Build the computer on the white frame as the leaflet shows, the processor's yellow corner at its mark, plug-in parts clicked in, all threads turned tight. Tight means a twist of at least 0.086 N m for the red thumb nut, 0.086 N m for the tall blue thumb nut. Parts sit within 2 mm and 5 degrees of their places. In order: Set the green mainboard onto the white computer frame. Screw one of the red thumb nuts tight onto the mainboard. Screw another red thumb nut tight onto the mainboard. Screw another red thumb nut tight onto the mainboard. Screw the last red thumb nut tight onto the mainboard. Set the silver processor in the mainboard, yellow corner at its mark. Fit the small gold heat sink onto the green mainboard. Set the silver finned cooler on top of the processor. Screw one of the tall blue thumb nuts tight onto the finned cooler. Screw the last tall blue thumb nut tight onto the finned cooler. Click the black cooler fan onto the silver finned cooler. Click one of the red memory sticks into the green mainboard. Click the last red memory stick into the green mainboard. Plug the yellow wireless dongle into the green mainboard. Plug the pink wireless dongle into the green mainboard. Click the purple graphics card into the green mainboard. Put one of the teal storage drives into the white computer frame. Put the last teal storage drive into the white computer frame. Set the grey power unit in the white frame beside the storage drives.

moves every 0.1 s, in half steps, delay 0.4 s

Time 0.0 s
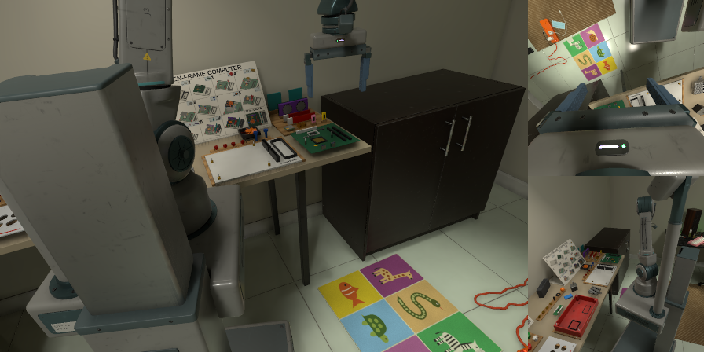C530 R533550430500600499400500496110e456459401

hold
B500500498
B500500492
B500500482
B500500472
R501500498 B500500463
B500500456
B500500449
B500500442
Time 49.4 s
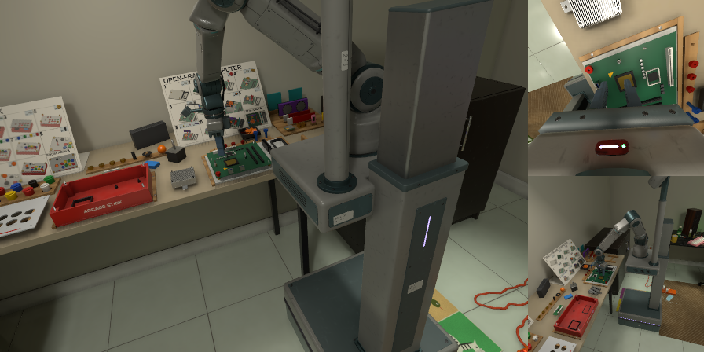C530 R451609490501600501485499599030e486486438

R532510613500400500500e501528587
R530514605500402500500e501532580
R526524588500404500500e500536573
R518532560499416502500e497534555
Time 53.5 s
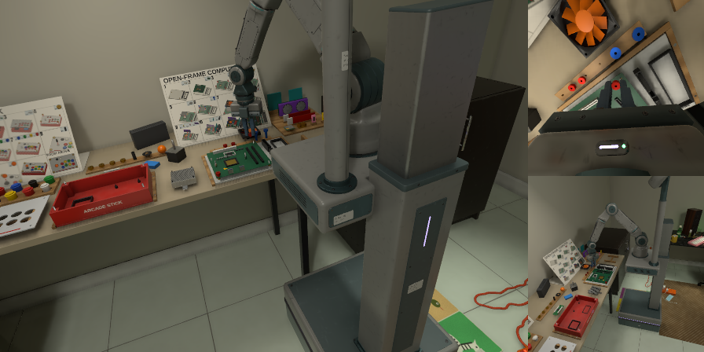C530 R473614530501600500599499484015e519483503

R507510500500404500500
R503510502500426500500
R502508501500452500500e495526523
R502504501500474500500e496524518
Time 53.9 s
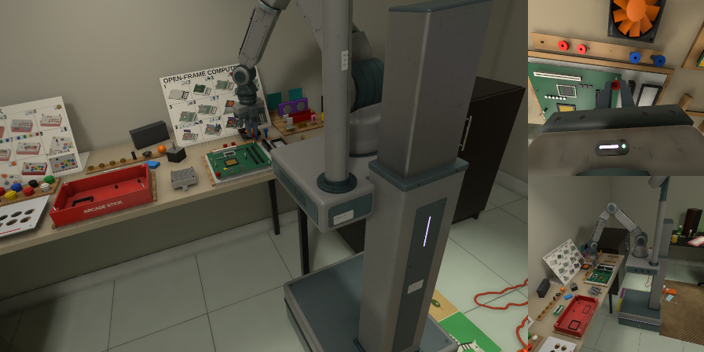C530 R475615529500600500581500559015e526484508

hold
hold
R502502501500500500500
hold
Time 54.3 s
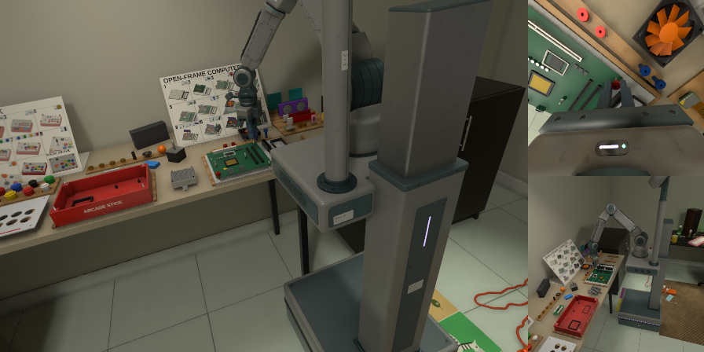C530 R475616528500600500545500589015e531487514

hold
R503506502
R503510502
R503512502
R502510501
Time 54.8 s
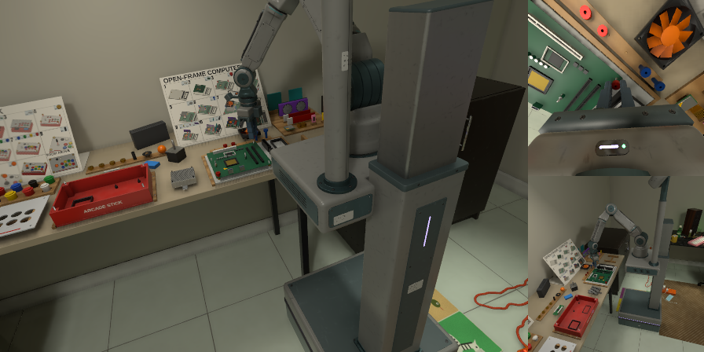C530 R475616529500600500543500590015e533489515

R502508501
R502508501
R502510501
R503512499
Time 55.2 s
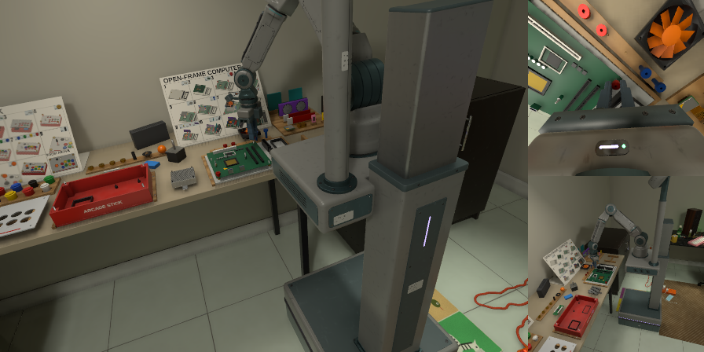C530 R475618529500600500543500590015e532489516

R504512500
R503508502498506499500
R504506500498544499500
R503504499500588500500
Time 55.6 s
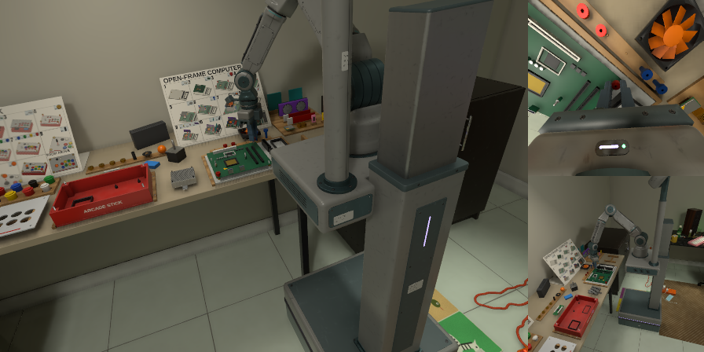C530 R475619529500600500543500590015e532490516

R503504499500612500500
R503504499500616500500
R502504501500616500500
R502504501500616500500
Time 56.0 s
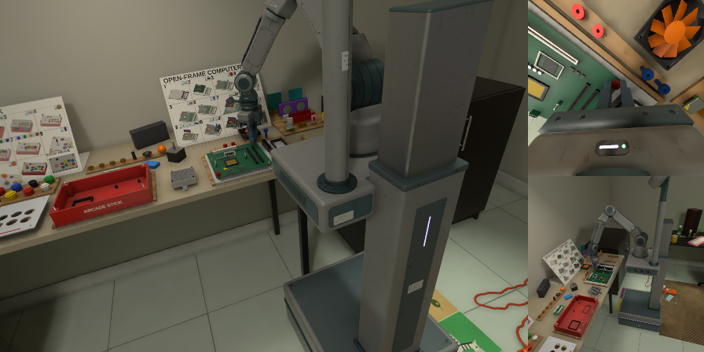C530 R475620529500600500553500585015e530491516

R502504501500616500500
R502504501500616500500
R503504502499616502500
R503504502499616502500
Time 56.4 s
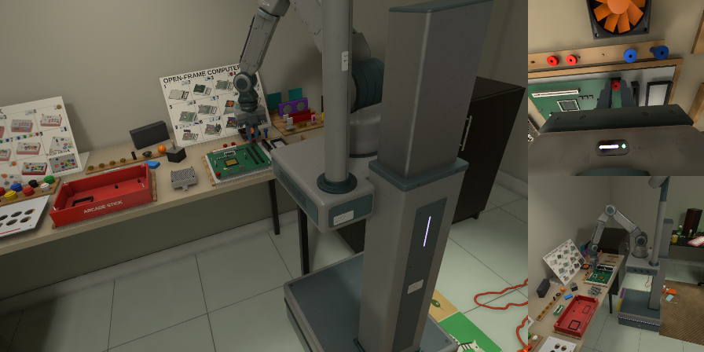C530 R475621529501600500598499520015e523488510

R503504502500616500500
R503504502500616500500e435504456
R503504502500618500500
R503504502500618500500
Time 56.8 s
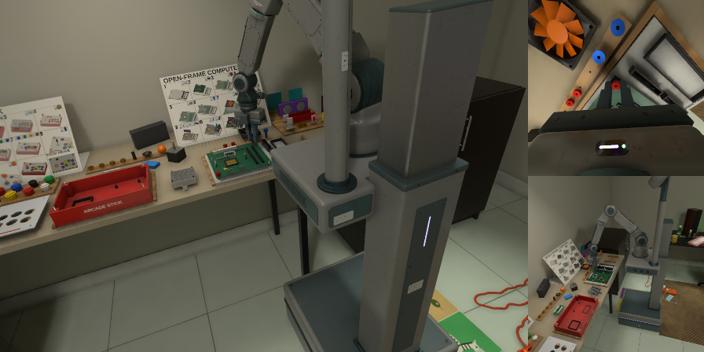C530 R475621529501600500582499442015e517486505

R503504502500616500500
R505504503500616500500
R505504503500616500500
R505504503500616500500
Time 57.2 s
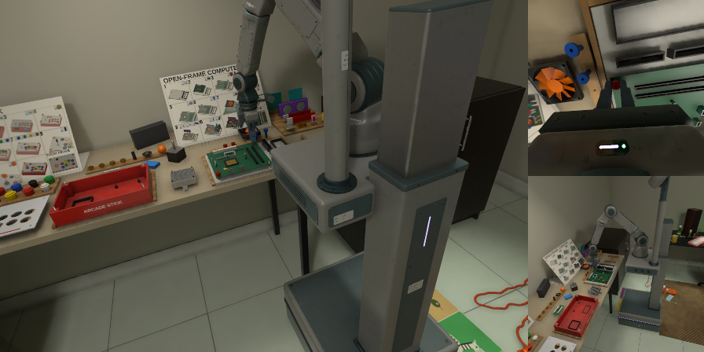C530 R475621529500600500513500401015e510485499

R505504503500616500500
R505502503499616502500
R505502503499616502500e441522448
R506502501500614500500
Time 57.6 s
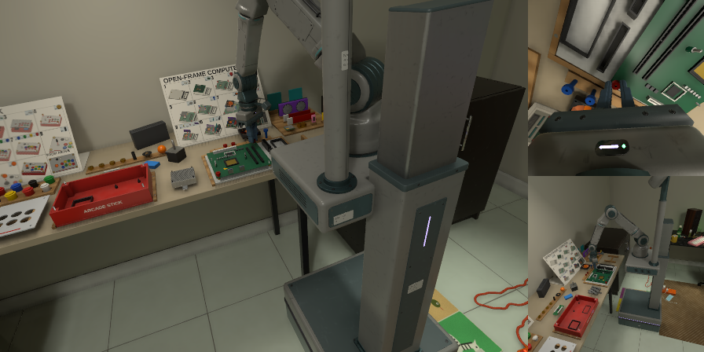C530 R475621529500600500436500423015e504485493

R506502501500614500500
R506502501500614500500
R504502500500616500500
R504502500500616500500
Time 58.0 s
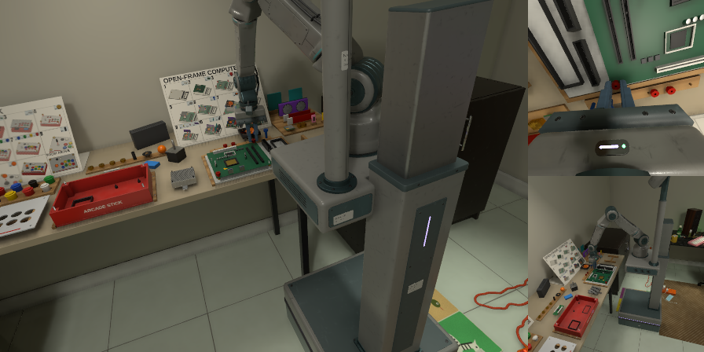C530 R475621529500600500400500496015e497487487

R504502500500614500500
R504502500500614500500
R504502500500614500500
R504502500500614500500e448542443
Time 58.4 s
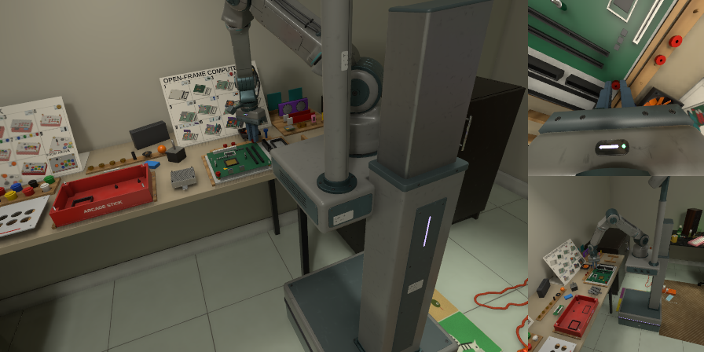C530 R475621529500600500429501570015e490490480

R503502502500614500500
R503502502501616498500
R503502502501616498500
R503502502500614500500
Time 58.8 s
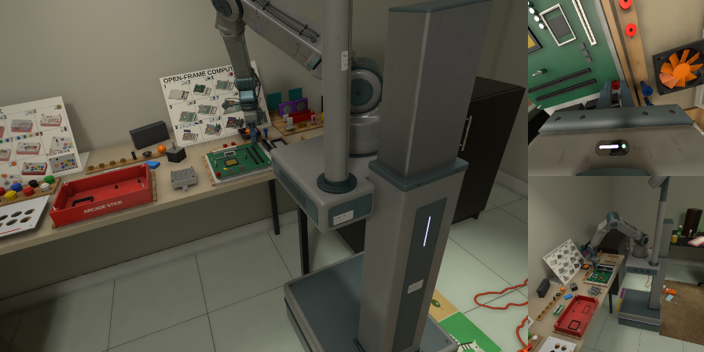C530 R475620529500600500503500600015e484494474

R503502502500614500500e462546451
R503502502500608500500
R503502502500570500500
hold
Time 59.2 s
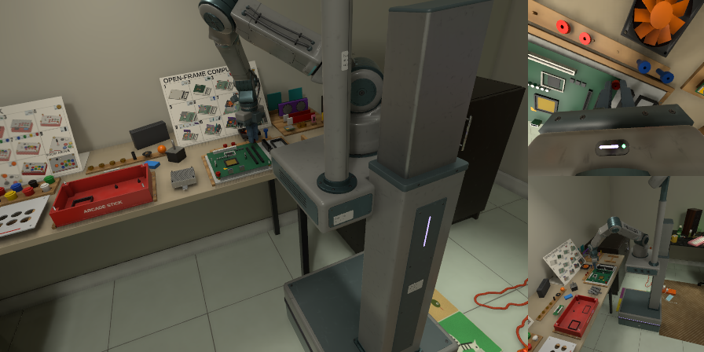C530 R475620529501600500576499565015e477500467

hold
hold
R503502502500500500510
hold
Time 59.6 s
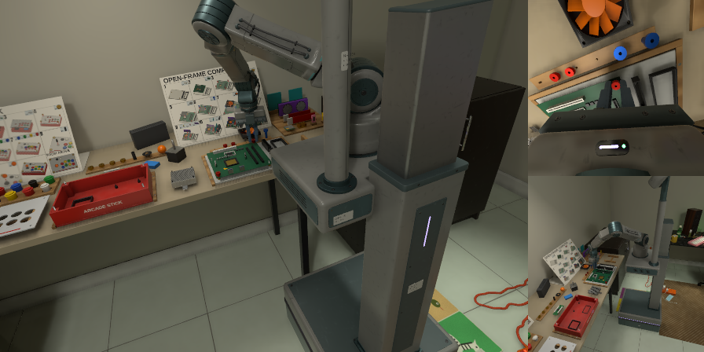C530 R475620529501600500600499501015e473505462

hold
hold
R503502499500474500500
R503502502500432500500
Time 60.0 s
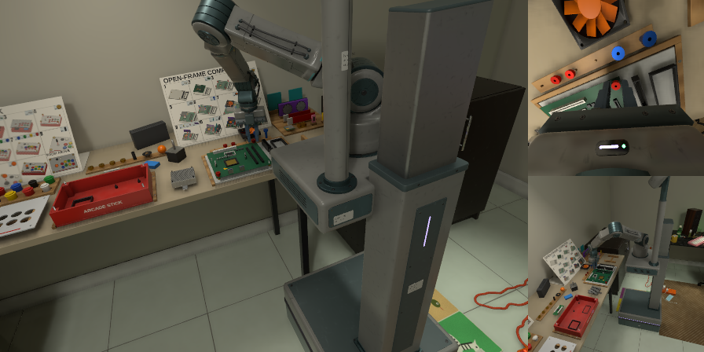C530 R475620529501600500600499499025e473505462

R503500502500400500500
R503500502500388500500e509486501
R502502501500386500500
R504502500500386500500
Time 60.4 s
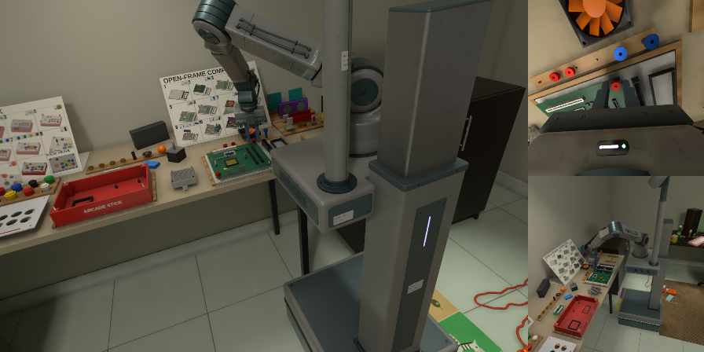C530 R475620529501600500599499512025e473505463

R503500502500386500500
R503502502500386500500e511488509
R503502502500386500500
R503502502500388500500
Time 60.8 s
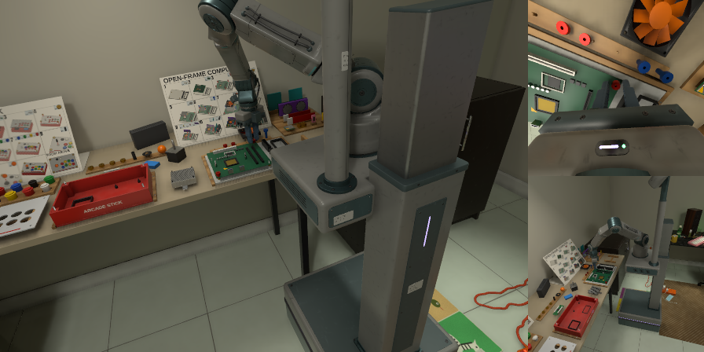C530 R475620529501600500561499579025e477499467

R503502502500388500500
R503502502498386499500
R502502501498386499500
R503502502500388500500e507498511
